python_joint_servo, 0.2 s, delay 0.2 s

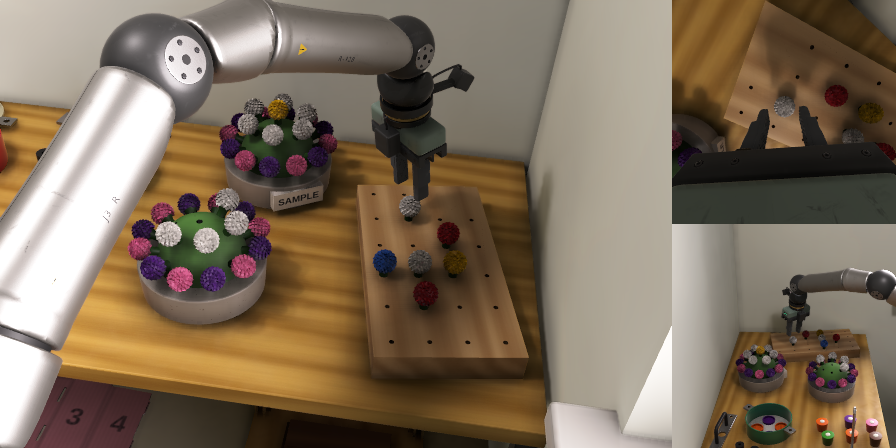R joints 8 60 -37 58 31 62 10, 683 -313 108, 11 -14 -98, -76 -65 0, 38. Torso joints 536. Camera -218 -307 736, 78 9 -62, 14 -99 4
arm.servo_j([0.139, 1.042, -0.643, 1.010, 0.542, 1.073, 0.173])
arm.gripper.move(0.038)
torso.move(0.536)

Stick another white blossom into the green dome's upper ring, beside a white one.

arm.servo_j([0.149, 1.089, -0.622, 1.016, 0.552, 1.019, 0.168])
